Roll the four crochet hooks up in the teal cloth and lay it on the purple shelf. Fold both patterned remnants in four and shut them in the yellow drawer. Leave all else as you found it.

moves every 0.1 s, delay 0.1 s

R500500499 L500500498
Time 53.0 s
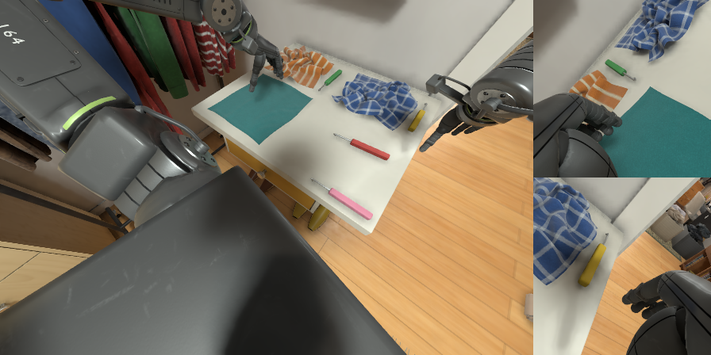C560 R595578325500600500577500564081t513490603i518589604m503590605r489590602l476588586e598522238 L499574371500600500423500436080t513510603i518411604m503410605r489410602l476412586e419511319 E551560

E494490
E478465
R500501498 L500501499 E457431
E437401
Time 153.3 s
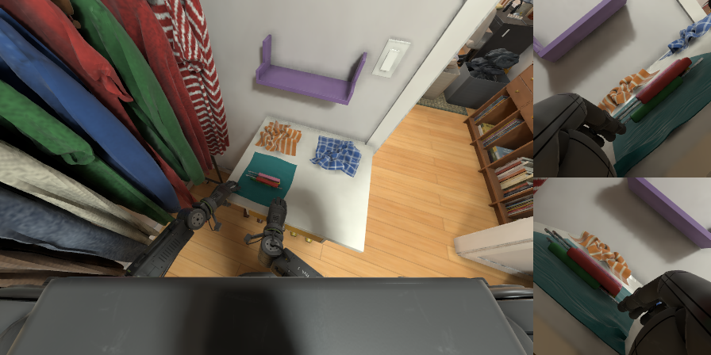C558 R509667322505586550520450584070t512498604i518579607m503581605r489581602l477582589e566628234 L469667337531586540457550425070t512502605i517421607m503419606r490419602l477419589e419620238 E500557

Ri500503498 L506497499
Ri500503498 L506497499
R501502499i500504498 L506498499
R501504500i500504498 L506500499
R501507500i500504498 L506502499
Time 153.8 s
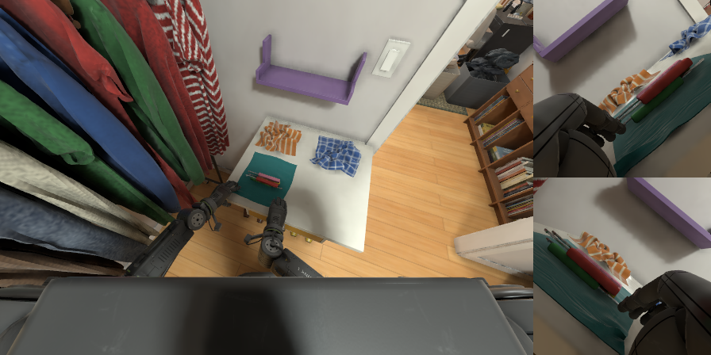C558 R509667322505586550520450584069t512498604i517579607m503581605r489581602l477582589e566628234 L469667337531586540457551425070t512502605i517420607m503419606r490419602l477419589e419620238 E500557

R502510500 L506504499
R502511500 L507505500
R502510500 L507505500
R502509500i501503498 L507504500
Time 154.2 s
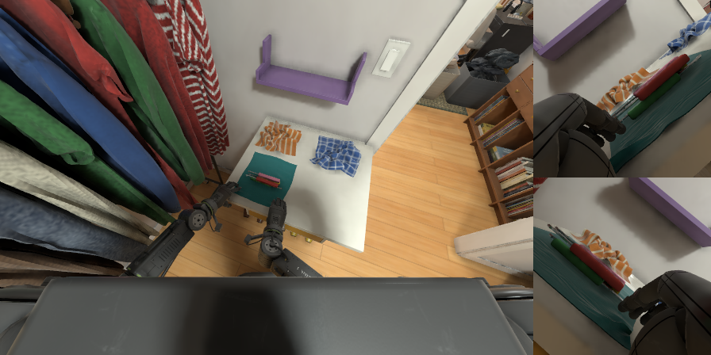C558 R509670322505586550520450584070t512498604i517579607m503581605r489581602l477582589e566629235 L469670337531586540457551425070t512502605i517420607m503419606r490419602l477419589e418620240 E500557

R502508500i501503498 L506502500
R503507501i500503498 L507502500
R503507501i500504498 L507501500
R503506501i500504498 L507500500
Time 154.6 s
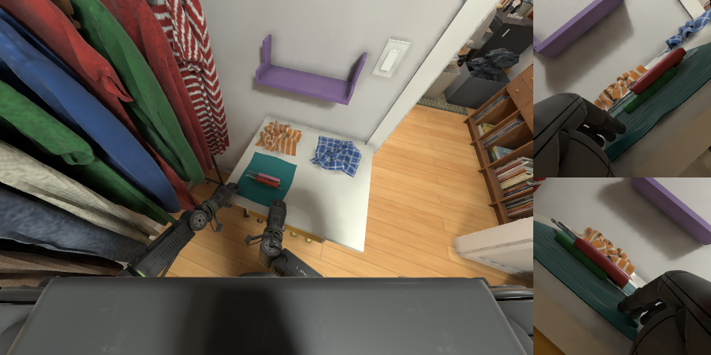C558 R510672322505586550520450584069t512498604i518579607m503581605r489581602l477582589e566629235 L469672338531586540457551425070t512502605i517420607m503419606r490419602l477419589e417619242 E500557

R502505501i500504498 L507499500
Ri500504498
Ri500504498
Ri501504497 Li501497498
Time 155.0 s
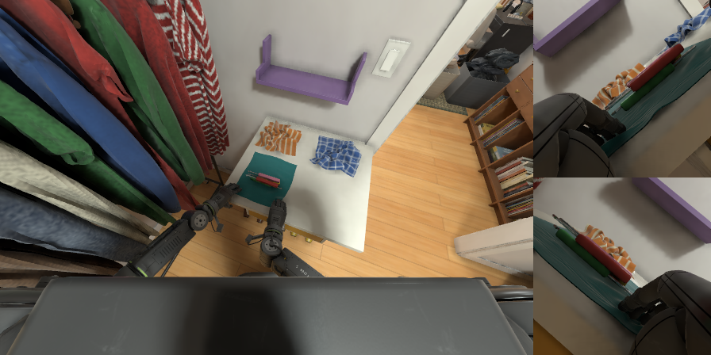C558 R510674323505586550520450584070t512498604i517580607m503581605r489581602l477582589e565629236 L469674338532586540457551425070t512502605i517420607m503419606r490419602l477419589e416619244 E500557

Li501496497
Ri500501498
Ri500499500 Li500499498
Li500502500
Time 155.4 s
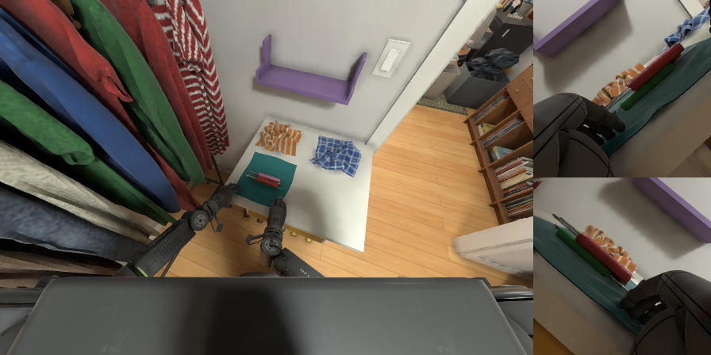C558 R510674323505586550520450584071t512498604i518583604m503581605r489581602l477582589e565629236 L469674338531586540457551425071t512502605i518417605m503419606r490419602l477419589e416619244 E500557

Rm501500500 Lm500501499
L507495499
hold
L507494499
hold
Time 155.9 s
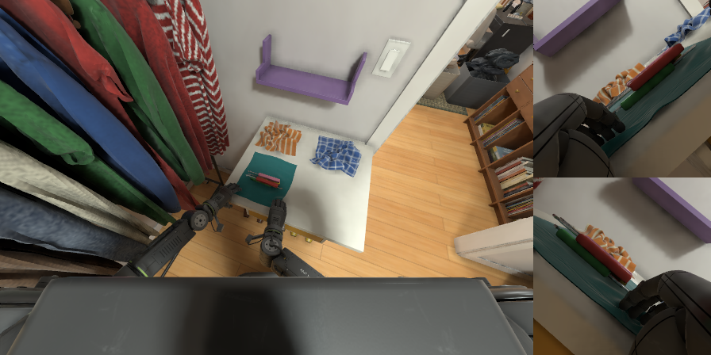C558 R510674323505586550520450584071t512498604i518581605m504581605r489581602l477582589e565629236 L469674338531586540457551425070t512502605i518420605m503420605r490419602l477419589e416619244 E500557

hold
hold
R501501498 L506495497
R500501496 L505495496
R499501493 L505495494
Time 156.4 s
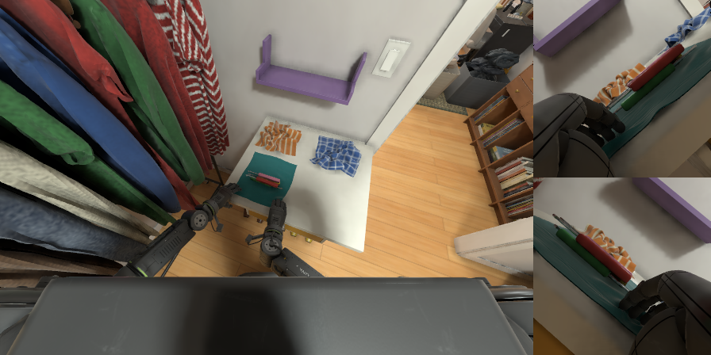C558 R510674323505586550520450584071t512498604i518581605m504581605r489581602l477582589e565629236 L469674338531586540457551425070t512502605i518420605m503420605r490419602l477419589e416619244 E500557

R498501492 L504495492
R498501491 L504495490
R498501490 L504495490
R498501490 L504496491
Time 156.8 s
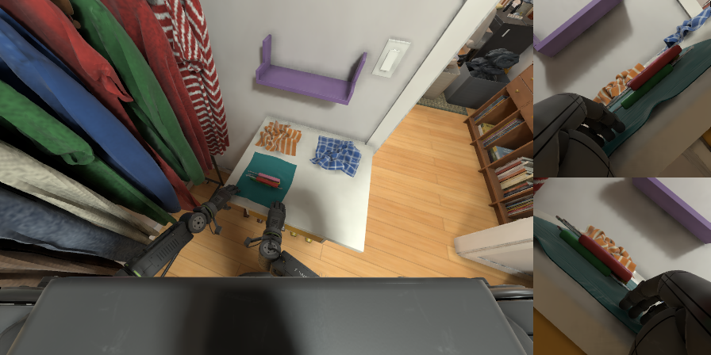C558 R509674320505586550520450584071t512498604i518581605m504581605r489581602l477582589e565629235 L468674336531586540457551425070t512502605i518420605m503420605r490419602l477419589e415618242 E500557

R498501491 L504496491
R498501491 L504496490
R498501491 L504495490
R498501490 L504495491
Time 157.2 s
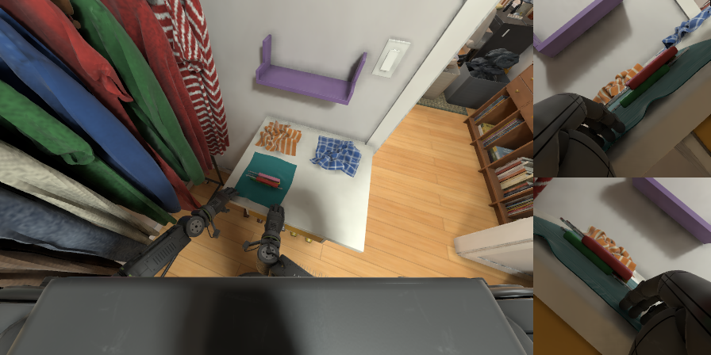C558 R508674317505586550520450584071t512498604i518581605m504581605r489581602l477582589e565628233 L466674332531586540457551425070t512502605i518420605m503420605r490419602l477419589e413617239 E500557

R498501490 L504496491
R498501490 L504496491
R498501491m499500500 L504496491
R498501491 L504496491
